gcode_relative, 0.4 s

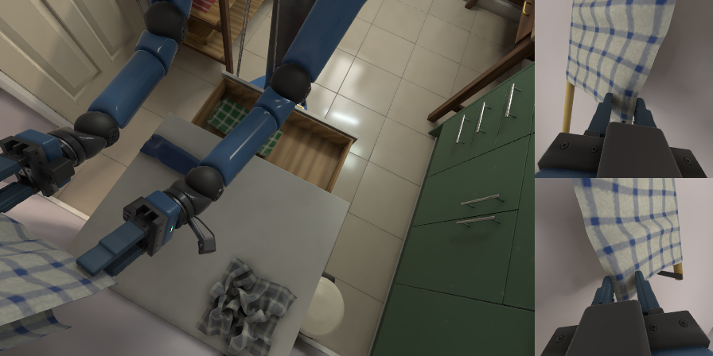R 868 -89 1172, 82 13 56, -55 -8 83, 37. L 865 102 1168, 82 -12 56, 55 -8 -83, 37. Base. Camera 759 265 1521, -30 -6 -95, -45 89 8

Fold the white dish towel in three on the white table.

T1 G91 G1 X-2.6 Y-0.3 Z-2.3 A0.0 B-0.4 C0.0 S23.7
T2 G91 G1 X-2.8 Y0.1 Z-2.3 A0.0 B-0.4 C0.0 S23.7
